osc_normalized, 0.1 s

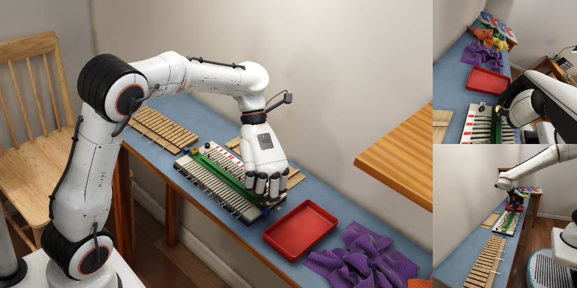R 539 -83 71, 1 0 -100, -31 -95 0, 9, tips 21 51 176, 33 82 178, 9 82 178, -14 57 94, -30 55 85. Base. Camera -181 -648 936, 53 57 -62, 77 -63 8

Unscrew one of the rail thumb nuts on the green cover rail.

[0.000, 0.000, 0.000, -0.002, 0.005, -0.349, 0.86, 0.000, 0.000, 0.000, 0.000, 0.000, 0.000, 0.000, 0.000, 0.000, 0.000, 0.000, 0.000, 0.000, 0.000, 0.000, 0.000, 0.000, 0.000]
